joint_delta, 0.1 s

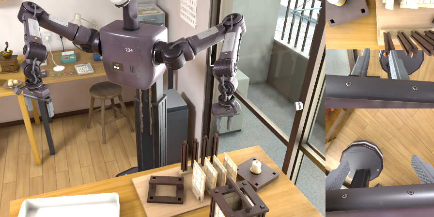R joints -42 134 43 112 -70 25 147, 451 -256 1077, 0 0 -100, 0 -100 0, 110. L joints 58 137 -71 130 -71 14 -52, 171 511 1032, 0 1 -100, 63 -78 -1, 34. Torso joints 781. Base. Camera 1355 784 1879, -76 -37 -53, -43 90 -1

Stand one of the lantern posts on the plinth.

L514500512545488498633500 B500500500
